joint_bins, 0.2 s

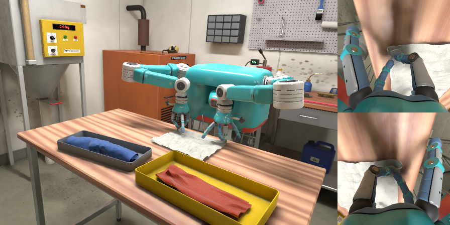R joints 88 45 -80 140 86 -83 -23, 259 -120 29, 0 0 -100, -72 69 0, 5, tips 0 -10 121, 86 0 117, 0 8 120, -86 0 116. L joints 90 43 -82 140 -93 81 161, 251 112 31, 0 0 -100, 70 72 0, 5, tips 0 11 121, 85 0 117, 0 -8 120, -86 0 116. Torso joints 382. Base. Camera 1237 571 450, -75 -59 -28, -63 78 4

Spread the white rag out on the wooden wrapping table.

128 128 128 128 128 128 128 93 128 120 129 130 128 126 128 131 128 124 128 125 127 129 128 127 129 127 126 89 128 131 129 130 128 126 128 125 128 123 128 125 128 128 128 128
